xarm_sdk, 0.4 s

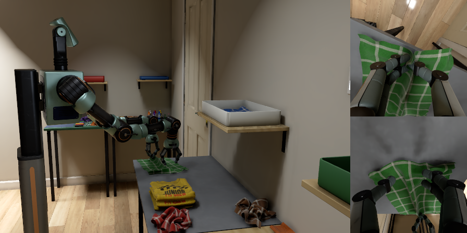R 617 -75 832, 2 15 -99, -98 18 1, 51, tips 0 -34 146, 12 33 147, -12 33 146. L 618 195 789, 0 -6 -100, 99 13 -1, 0, tips 0 7 145, 12 -5 145, -12 -3 147. Base. Camera -137 -1629 1413, 44 88 -18, 89 -45 1
right.set_servo_cartesian([616.9, -74.8, 832.4, 179.4, 8.6, -100.7])
right.set_gripper_position(341)
right.move_thumb(0.0, -34.4, 145.5)
right.move_index(11.5, 33.4, 146.8)
right.move_middle(-11.5, 33.1, 146.4)
left.set_servo_cartesian([618.1, 195.2, 788.8, -179.3, 3.4, 97.3])
left.set_gripper_position(0)
left.move_thumb(0.0, 6.9, 144.8)
left.move_index(11.5, -4.9, 145.3)
left.move_middle(-11.5, -3.3, 146.8)
base.move(0.0, 0.0, 0.0)

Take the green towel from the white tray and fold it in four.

right.set_servo_cartesian([617.9, -70.8, 796.2, 179.7, 6.3, -101.0])
right.set_gripper_position(344)
right.move_thumb(0.0, -34.4, 145.6)
right.move_index(11.5, 33.7, 146.2)
right.move_middle(-11.5, 33.8, 145.8)
left.set_servo_cartesian([618.1, 195.3, 788.7, -179.3, 3.4, 97.3])
left.move_thumb(0.0, -16.7, 130.7)
left.move_index(11.5, 11.6, 136.3)
left.move_middle(-11.5, 17.6, 135.6)
base.move(0.1, 0.1, 0.0)
